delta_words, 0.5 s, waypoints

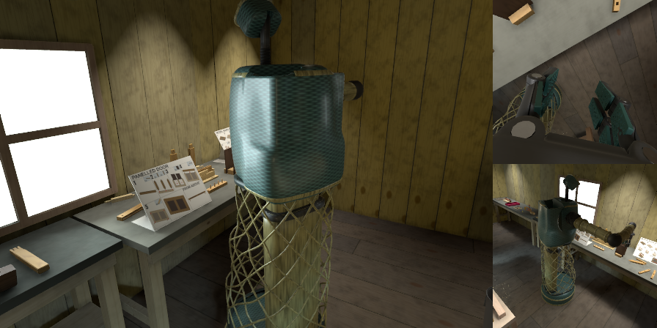R 217 370 2104, 0 100 0, 98 0 21, 62. Base. Camera 738, -1 29 96, 100 4 0

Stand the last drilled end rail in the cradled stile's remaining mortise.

R left 76 down 121 away 123 cw 9 open 4 B500500500
